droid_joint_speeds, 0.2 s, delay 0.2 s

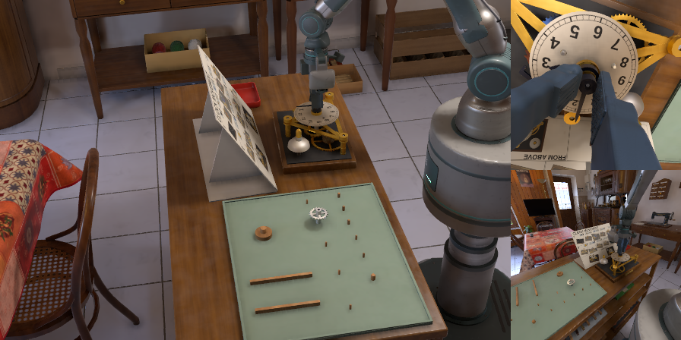R joints 18 26 115 9 42 -31, 483 -121 145, -1 11 -99, -12 99 11, 16. Torso joints 165. Base. Camera 554 1607 1242, 5 -79 -61, -100 -3 -5

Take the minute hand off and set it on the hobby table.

[0.00, -0.03, -0.03, -0.01, 0.06, 0.02, 1.00, 0.000, 0.000, 0.000, 0.00]
